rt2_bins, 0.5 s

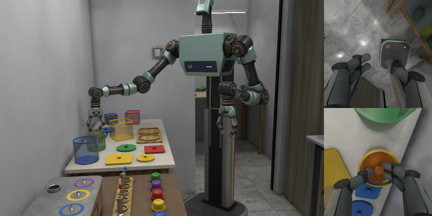R 573 -475 876, 5 -4 -100, 88 -48 6, 16, tips 0 -17 144, 12 16 146, -12 17 146. L 262 257 912, 0 0 -100, 0 -100 0, 31, tips 0 24 146, 12 -23 147, -12 -23 147. Base. Camera 1544 950 1323, -73 -65 -19, -66 75 -3

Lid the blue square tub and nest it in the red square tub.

0 104 106 152 130 132 139 194 128 123 129 128 132 128 128 131 128 128 128 128 128 128 128 193 128 128 128 128 128 128 128 128 128 128 128 128
